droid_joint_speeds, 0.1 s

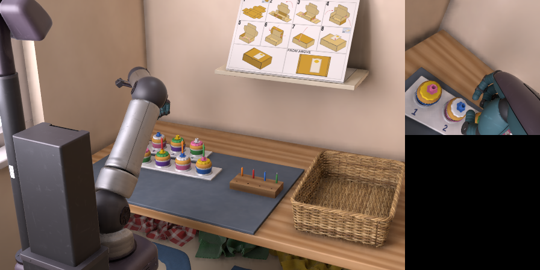R joints -6 47 40 59 -56 53 48, 699 277 123, 2 1 -100, 100 6 2, 9, tips 18 29 106, 18 64 107, 6 43 74, -10 40 66, -22 39 59. Torso joints 521. Camera -892 -821 830, 81 46 -37, 49 -87 -2

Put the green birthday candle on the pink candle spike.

[0.64, -0.31, 0.13, 0.57, 0.18, -0.31, -0.23, 0.90, 0.000, 0.021, -0.009, 0.000, -0.019, -0.019, -0.003, -0.001, -0.019, 0.000, 0.000, -0.016, -0.001, 0.000, -0.016, 0.005]
